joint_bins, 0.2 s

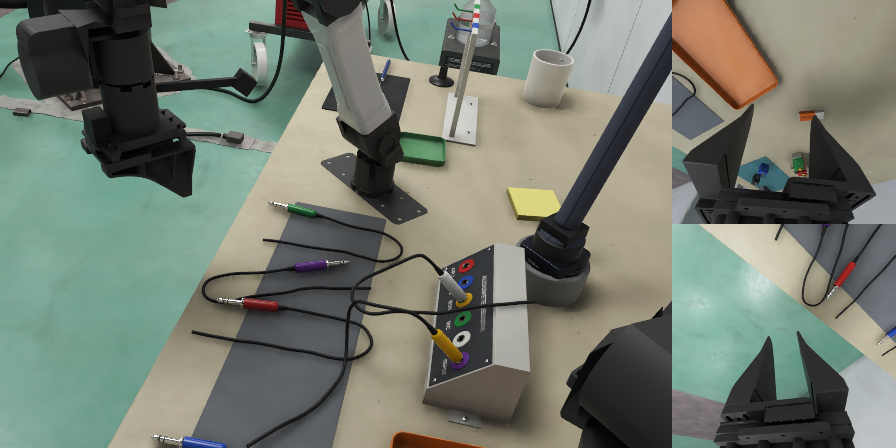R joints 0 26 72 84 86 0, 395 -286 128, -2 6 -100, 0 100 6, 33. L joints 1 24 73 82 91 0, 398 297 129, 1 1 -100, 1 100 1, 75. Camera 671 328 582, -52 -60 -61, -80 60 9

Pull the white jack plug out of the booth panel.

143 119 139 125 120 156 80 128 128 128 128 128 128 255
